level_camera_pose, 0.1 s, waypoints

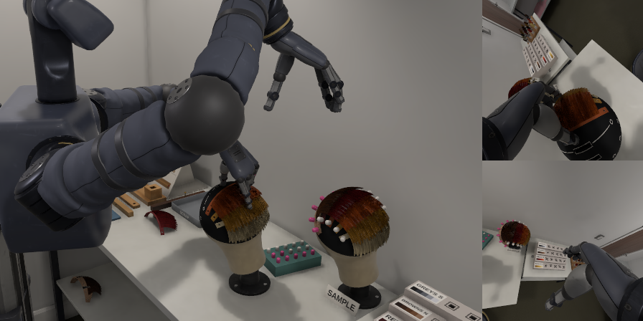R 115 231 896, 0 100 0, 98 0 21, 96, tips 15 -12 123, 21 106 124, 4 106 125, -13 107 122, -28 104 102. L 4 540 1177, 2 92 38, -65 -28 70, 61, tips 16 5 125, 15 -99 126, 6 -43 67, -10 -42 59, -22 -41 52. Base. Camera 849, 1 36 93, 100 -3 0
R529558474500600500598500521096t500500500i500500500m500500500r500500500l500500500 L501635544502592538435472570061t500500500i500500500m500500500r500500500l500500500 B500500500

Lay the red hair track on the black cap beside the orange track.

Li500499500m500500507r500501506l501501504 B500500501
